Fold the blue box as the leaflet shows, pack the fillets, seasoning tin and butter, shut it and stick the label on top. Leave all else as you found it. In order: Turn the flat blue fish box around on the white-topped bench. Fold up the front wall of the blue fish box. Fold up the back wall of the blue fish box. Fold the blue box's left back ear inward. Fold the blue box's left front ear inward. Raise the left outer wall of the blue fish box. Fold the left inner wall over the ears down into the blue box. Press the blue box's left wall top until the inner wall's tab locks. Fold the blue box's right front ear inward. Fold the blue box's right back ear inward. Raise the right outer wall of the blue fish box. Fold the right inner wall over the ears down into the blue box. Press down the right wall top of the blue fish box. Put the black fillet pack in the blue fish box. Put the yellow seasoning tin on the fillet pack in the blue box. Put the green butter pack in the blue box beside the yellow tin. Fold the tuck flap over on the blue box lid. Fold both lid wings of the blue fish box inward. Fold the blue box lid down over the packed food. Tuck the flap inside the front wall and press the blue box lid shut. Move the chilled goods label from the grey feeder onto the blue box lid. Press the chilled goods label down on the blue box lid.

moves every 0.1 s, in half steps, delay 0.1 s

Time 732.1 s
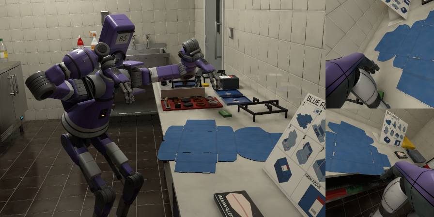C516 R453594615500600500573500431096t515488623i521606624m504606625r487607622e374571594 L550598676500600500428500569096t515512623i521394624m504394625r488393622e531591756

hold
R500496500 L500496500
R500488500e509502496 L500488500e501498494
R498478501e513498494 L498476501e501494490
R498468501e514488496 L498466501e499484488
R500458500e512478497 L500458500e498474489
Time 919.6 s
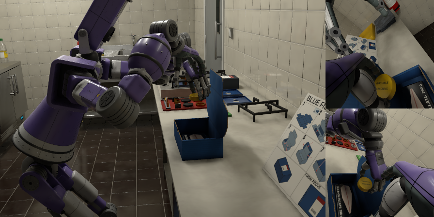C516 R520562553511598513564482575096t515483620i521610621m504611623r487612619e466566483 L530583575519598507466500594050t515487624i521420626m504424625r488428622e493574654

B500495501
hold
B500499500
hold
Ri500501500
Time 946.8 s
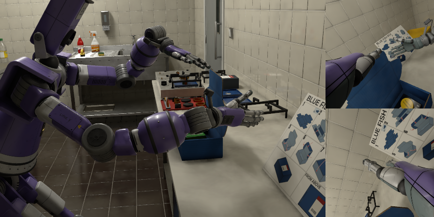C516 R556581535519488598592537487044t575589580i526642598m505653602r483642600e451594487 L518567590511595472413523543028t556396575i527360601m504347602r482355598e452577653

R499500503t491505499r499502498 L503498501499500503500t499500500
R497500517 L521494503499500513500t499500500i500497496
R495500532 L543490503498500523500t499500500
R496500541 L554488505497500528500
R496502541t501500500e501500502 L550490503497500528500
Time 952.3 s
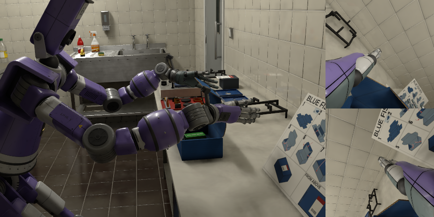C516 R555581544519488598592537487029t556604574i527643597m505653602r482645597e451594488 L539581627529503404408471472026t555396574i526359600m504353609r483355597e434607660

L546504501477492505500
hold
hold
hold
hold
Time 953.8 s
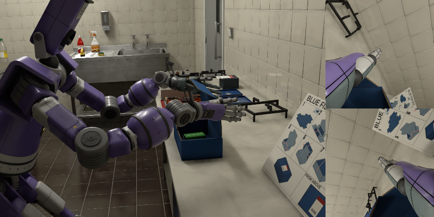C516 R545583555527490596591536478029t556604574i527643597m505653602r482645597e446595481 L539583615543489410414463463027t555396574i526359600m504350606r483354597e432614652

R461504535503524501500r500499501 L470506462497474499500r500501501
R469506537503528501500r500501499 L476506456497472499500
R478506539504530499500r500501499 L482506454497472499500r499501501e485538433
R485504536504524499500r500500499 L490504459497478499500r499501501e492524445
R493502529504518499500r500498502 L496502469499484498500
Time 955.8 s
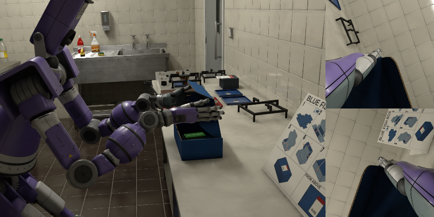C516 R530589571552476582585513449029t556604574i527643597m505653602r487648594e429628507 L527589597566476429425487435029t555396574i526359601m506347603r485352594e414634627

R461532495504482485500r494492508 L461532499497518485500i500497496m498499497r495504505
R465526490505474497500r493491510 L464524504498526497500i500497495m500499500r495505506
R472516490504470509500r493491510 L471516507496530508500i500497495m501500502r494507508
R477514491503472519500 L476512507495528518500i500497495r494509510
R478514493501476523500r492490510 L478512503497526524500i500497496r493509510
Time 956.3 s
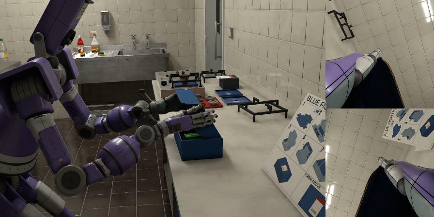C516 R521593568537473589593507463029t556604574i527643597m505653602r488648594e421629498 L518594599552472419415493448030t555396574i526358600m504346601r486351593e406634643

R483514499502482521500r491490511 L482516498506522520500i500500499r493509510
Rr491489511 L488520496520520513500r492510511
R497506507504492507500r490490510 L491522494530520506500r492511511e522432591
R498504508r489489511 L492524496534520504500i500499499r491511511e524424587
Rr489490510 L492524496532518505500r490511511e524422576
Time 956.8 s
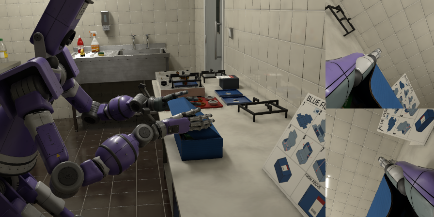C516 R518595566533478592594515470029t556604574i527643597m505653602r486645597e423622486 L514598599542493410410492458028t555396574i526361602m504346602r486353595e408623665

R499502510505494504500r489490510 L493522497532518505500r490511510e525420567
R499504510r490490510 L493522500533518507500r491511510e525418560
L492524503535518506500i500499499
L491524501535518506500r493511510
Rr495491508 L492524503535518506500i500499498r494511510
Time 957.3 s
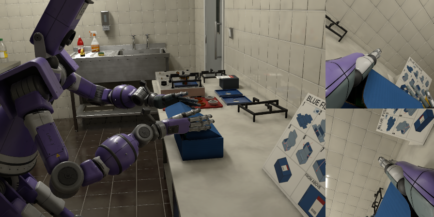C516 R518596566533478592594516470029t556604574i527643597m505653602r478645598e423621485 L511603600531524408405504469029t555396574i526359601m504346602r481356598e413605680

Rr495491508 L492522506533518507500r495511510
Rr497491508 L491520508535516506500
Rr498494505 L492518510535516506500i501496495r497506506
Rr500497503 L492516510535514503500
R498500501501498502500r502498501 L492516513535514503500r498504503
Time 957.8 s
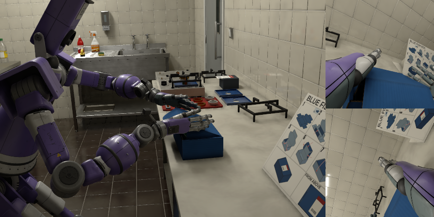C516 R518596567531477592594517472029t556604574i527643597m505653602r475636606e423621485 L509609602519552417402510484028t555396574i526360602m504346602r479362605e418588686

Rr502500500 L492516513537514505500r497498498
Rr503501499 L496514515537514505500r498497497
Rr505508493 L496514515537512505500r498497497
R503500486r505508493 L498508511526508502500r499498498
R503500469r504507493 L499502506r500501500
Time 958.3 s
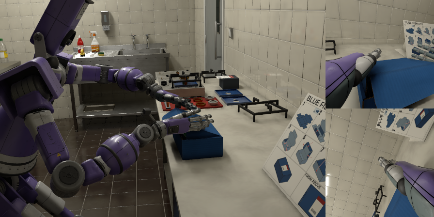C516 R518596567531477592595517473029t556604574i527643597m505653602r479640603e423621485 L507613606509576436401512499029t555396574i526359600m504346602r480359601e422579687

R505498463492498503500 L499500503503500501500r500499499
R506496470483494507500e523424434 Lr501499499
R507492478472490509500e538396427 L498500501r502499499
R508494487469488511500e541388439 L499500503r502500500
R506496491466488510500e540386452
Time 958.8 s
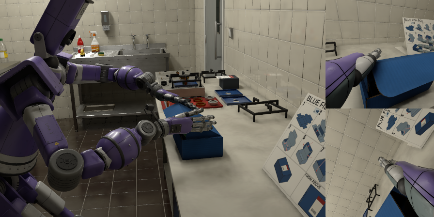C516 R519595560527491596595518475029t556604574i527643597m505653602r482644597e427607473 L507613607509578438401512500029t555396574i527359600m504346602r481355598e422578687

R504494492466490510500e537384461 L499500503r502500501
R505494489466490510500 Li500500499
R505494489466488510500 L499500503
R504494488464488512500 Li500500499r501503503
R504492488464490512500 L501500504i500496495r501504504
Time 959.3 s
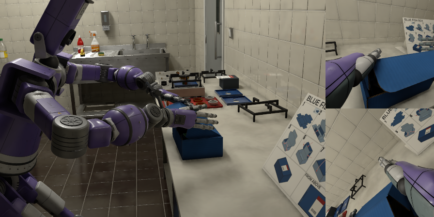C516 R520595558517521596595521479029t556604574i527643597m505653602r482644597e436579464 L507613608509578438401512500028t555396574i526361602m504346602r482355598e422577687

R503492486466490510500 Li500495493r501503503
R503492486466488510500 Lr500500499
R503490486466488510500 L500502500i501496495
R504490488466488510500 L499502503r500498497
R502492492476490507500
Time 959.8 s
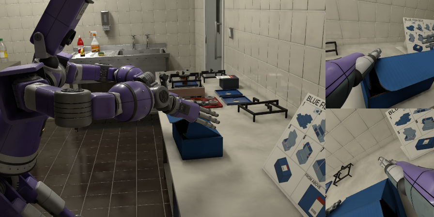C516 R520594554505550587595524481029t556604574i527643597m505653602r482644597e440560465 L507613608509578438401512500029t555396574i526359600m504346602r483357599e421577688

R501496497488496503500 Lt502500500
L500500500
R500500500500500500500 Lt501500500i500497496
Lt498499500i500497495
Li500497495
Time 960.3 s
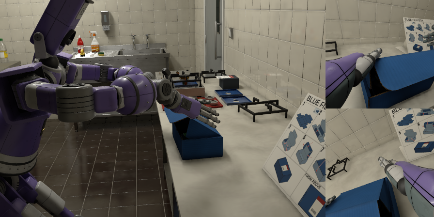C516 R520594553501557582595525482029t556604574i527643597m505653602r482644597e441557466 L507613609509578438401512500030t558397574i527358599m504346602r483355597e421577688

Lt498499500i500500499
R500504500493492497500 Lt498499500
R501510502482480495500e512494511
R501512502477470494500e515492516 Li500497497e503494501
R503512501476468492500e520492520 Li500497496
R504510499476468492500e520498520 Li500497495
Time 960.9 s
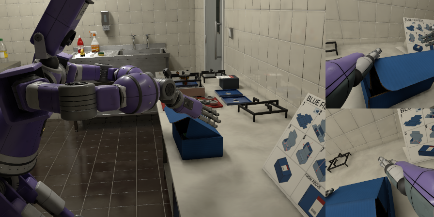C516 R520596553493565576597521491029t556604574i527643597m505653602r482644597e443556468 L507613609509578438401511500028t556396574i527360601m504346602r483355597e421577688

R506512501476468492500e523498523 Lt501501500i500497496
R507512500476470492500e523502523 Li500498497
R509508499476470492500e521494524 Lt500500501
R508510497474470493500e522498526 Li501497496
R511504498476468492500e525494531 Li500498497
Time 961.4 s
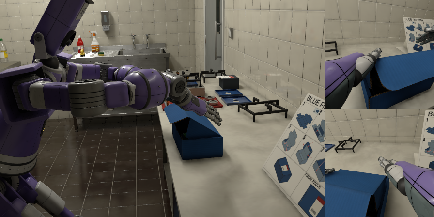C516 R521599552479580556598515515029t556604574i527643597m505653602r482644597e448556474 L507613609509578438401511500029t556396574i526359600m504346602r483355597e421577688

R511508498476470492500 Li501497496
R513504498476470492500 Li500498497
R514504500476470492500 Li500497496
R516504499476468492500 Li500498497
R517506501476468492500
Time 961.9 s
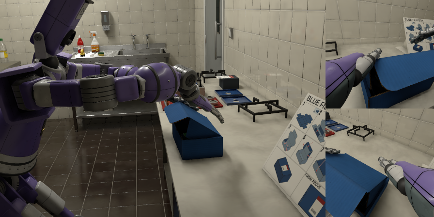C516 R524601550472591530591515538029t556604574i527643597m505653602r482644597e455554482 L507613609509578438401512500029t556396575i526359600m504346602r483355597e421576688

R521508503478466493500 Li500497496
R523514506481466493500
R525520510484464494500 Lt499499500i501496495
R528526517487462494500 Li501496495
R532532522492462496500
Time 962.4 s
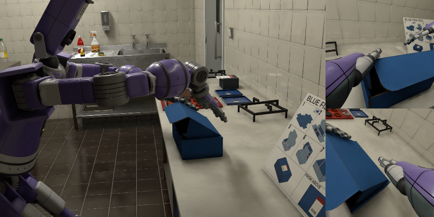C516 R529604550473596504577519561029t556604574i527643597m505653602r482644597e461555494 L507613609509578438401512500029t556396575i526359600m504346602r483355597e421576688

R531542525493466497500 Lt500500499i500497496
R526548521496474498500 Lt499500500i500498497
R517550515497484499500
R508550504
R501536502499498498500 L486486512t499500500
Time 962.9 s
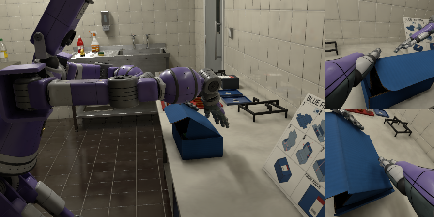C516 R536614555475596493559521578029t556604574i527643597m505653602r482644597e467562513 L507613609509578438401511500029t555396574i527358599m504346602r483355597e421576688

L468468528502502499500i500497496
R500502500 L438460534505502497500t501500500
L410466526509504496500
L397472515513510494500
L399474507519516492500i500498498
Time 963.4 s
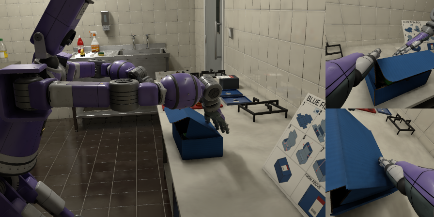C516 R536619555475597492558521579029t556604574i527644596m505653602r482644597e467565513 L496607615510580441401513502029t556396574i526358598m504346602r483355597e410572694

L429480494521522491500
L461484485523528492500i501498497
L487490477525530491500i501498497
L497490473525532491500i500499499
L500492467526530488500i500501501
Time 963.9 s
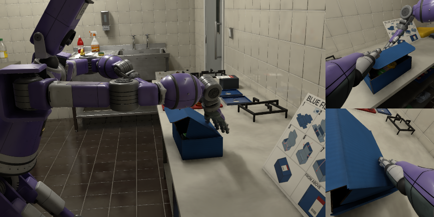C516 R536619555475597492558521579029t556604574i527644596m505653602r482644597e467565513 L480602614507589455405519524030t556396574i527356596m504346602r483355597e402568697

L502496460523528485500
L507510450522522478500i500501501e550506481
L510524436520516472500e557512477
L512532427517512467500e562530466
L514534426515510464500e558546464
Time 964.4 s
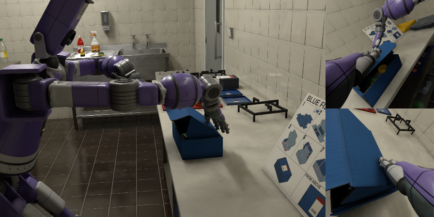C516 R536619555475597492558521579029t556604574i527644596m505653602r482644597e467565513 L481604603514595473417526548030t556396574i527356596m504346602r483355597e415569692

L510526446508508473500
L504514473
L502502496
hold
hold
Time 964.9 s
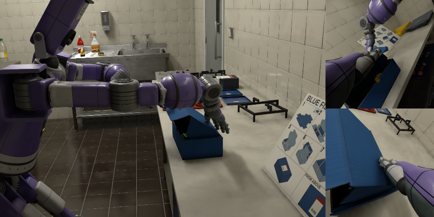C516 R536619555475597492558521579029t555604574i527644596m505653602r482644597e467565513 L484609592530593478425537555030t556396574i527356596m504346602r483355597e423576687

hold
L505510504501500502500
L511520505
L513534501497500495500
L513542498490500485500
L513546498490500485500
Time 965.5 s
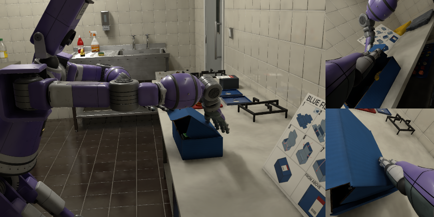C516 R536619555475597493558521579029t556604574i527644596m505653602r482644597e467565513 L486614592532592476426540554030t556396574i527356596m504346602r483355596e423578686

L516546499493500490500r500500501
L523542499r499501502
L530536502
L537530505r499504505
L538528506
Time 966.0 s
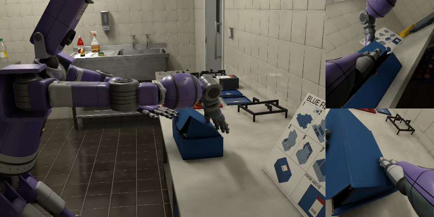C516 R536619555476597493558521579029t555604574i526644596m505653602r482644597e467565513 L492623592539588472430548553030t556396574i527356596m504346602r484352593e420587685

L527518504
Ri502498502 L514510503r497505506
Rt501499501i503497503 Lr496505506
Ri503497504 Lr495506507
Rt502499501 L504506499501500504500
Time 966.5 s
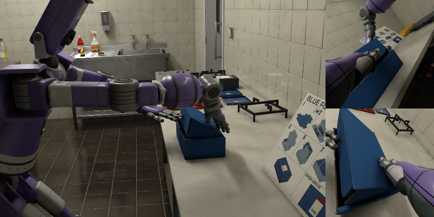C516 R537619555476597493559520578029t555605574i525645595m505653602r482644597e467565513 L496625593539587472430548553030t556396574i527356596m504346602r485352594e422589684

Ri503497504 L511506502501502504500r494507507
R497506499499498498500i504497504 L516508506501506504500r495507507
R497510499501498490500t502499500e497494466 L511510505r495507507
R497514499500498481500i504496504 L502514503r494506506
R494518499501498476500t501499501i503495505 L496516501
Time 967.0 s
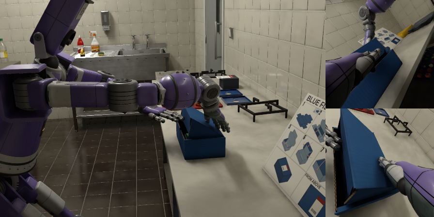C516 R537619555481598494560516578030t556604574i527644596m505653602r482644597e467564510 L497626593539587470432549555030t556396574i527356596m504346602r483357600e422588684

R494520499501496476500t500499501 L494514502e502498499
R496522501501496476500i502497502 L493512500
R497522499501498476500t500499502i502498502 L494512502501498504500
R497524499501498473500 L491512501
R499522498500498474500t500499503i501498502 L491506504501498504500r496498497
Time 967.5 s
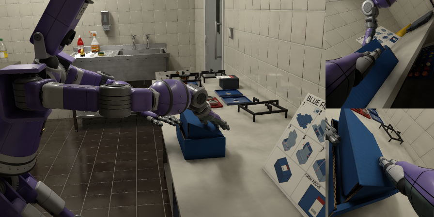C516 R537622555504600497562500578028t556605573i528642598m505653602r482644597e463564496 L494630593537588471432547555030t556396574i527356596m504346602r482361604e421589684

R499524498499498477500t501498503i500499501 L478476517507500510500r496495495
R499524498499498477500 L467446534515502519500r496494494
R499524498499498477500t499498503i500501499 L478424553520500527500r497495495
R502522499498500475500t500498504i499500500 L498428562522498529500r502498497
R503522498498500475500t502497504 L528454561522492529500r504499498
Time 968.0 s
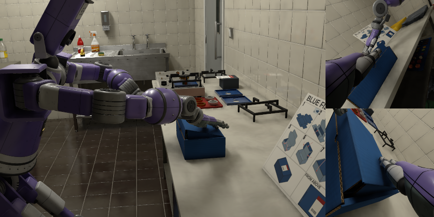C516 R538625556525597500560484578027t555605573i528642598m505653602r482644597e459566488 L489620601525595480426532560030t556396574i527356596m504346602r478356599e420577688

R503522498499500477500t502496504i499501499e491512487 L549488552518488527500r504499499
R503518498t502496504i499502498 L539516527511490517500
R502510499498498494500t502497503 L518528509504496507500
Rt503497503 L501536502
R501508497t505497502 L498536501
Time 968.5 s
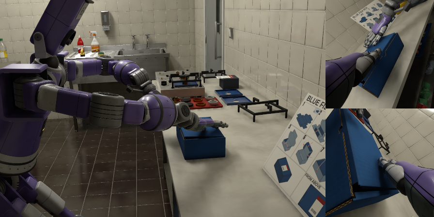C516 R539627556538592502557475578030t555603575i527643597m505653602r482644597e457568486 L495620610511599492419514557030t556396574i527356596m504346602r482355597e425568687

Rt504497502 L500536500
L502532499
Rt504498501 L500522500
Rt505498501
hold
